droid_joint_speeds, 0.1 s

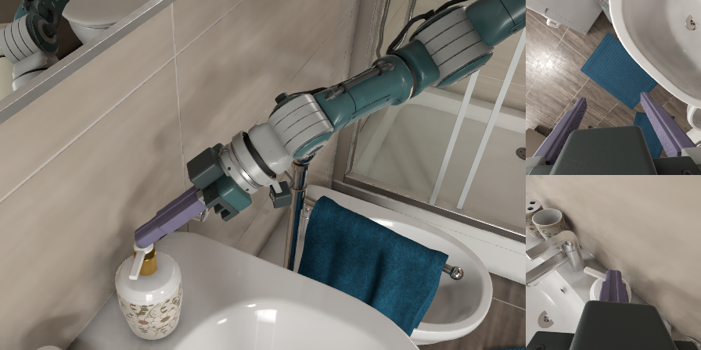R joints 30 24 -32 66 6 -38 37, 547 -254 180, 79 -8 -60, -10 -100 0, 0. L joints 59 46 -58 75 68 -92 22, 398 295 231, 0 0 -100, 0 -100 0, 80. Torso joints 789. Camera 588 224 698, -27 -69 -67, -94 33 4

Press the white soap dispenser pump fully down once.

[-0.06, 0.20, 0.11, 0.62, 0.17, -0.49, 0.01, 0.50, 0.01, -0.01, 0.00, -0.02, 0.00, 0.00, -0.01, 0.00, 0.001]
